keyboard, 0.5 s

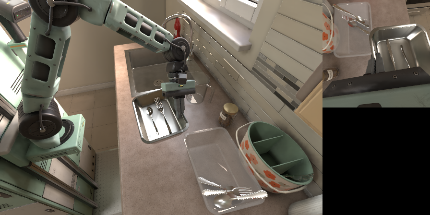R 52 439 368, 6 82 -57, -95 -13 -29, 3. Camera 1551, -3 73 68, 100 4 0

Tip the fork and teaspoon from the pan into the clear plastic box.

> d103 r31 s52 i3 q1 l11 x2
